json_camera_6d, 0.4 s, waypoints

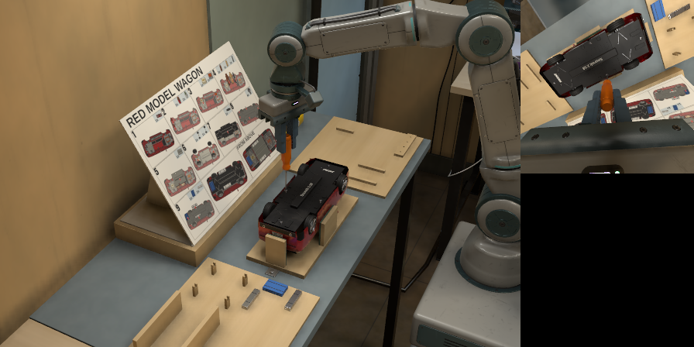R 54 -60 1429, 1 82 57, -77 37 -52, 17. Camera 983, -2 -82 -57
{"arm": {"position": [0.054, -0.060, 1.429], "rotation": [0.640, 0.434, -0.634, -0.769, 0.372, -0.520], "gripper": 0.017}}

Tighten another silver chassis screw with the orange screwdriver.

{"arm": {"position": [0.055, -0.059, 1.431], "rotation": [-0.282, 0.551, -0.785, -0.959, -0.150, 0.239], "gripper": 0.000}}
